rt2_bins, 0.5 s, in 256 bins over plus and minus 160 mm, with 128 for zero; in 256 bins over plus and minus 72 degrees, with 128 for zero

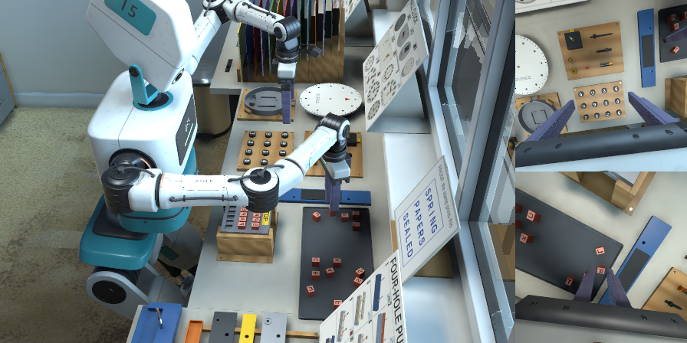R 523 43 809, 0 0 -100, -35 94 0, 28. L 380 320 946, 0 0 -100, 0 -100 0, 128. Base. Camera 518 -1254 1958, -12 77 -62, 99 12 -5

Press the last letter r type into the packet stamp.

0 128 128 113 128 128 128 199 128 128 128 128 128 128 0 128 128 128
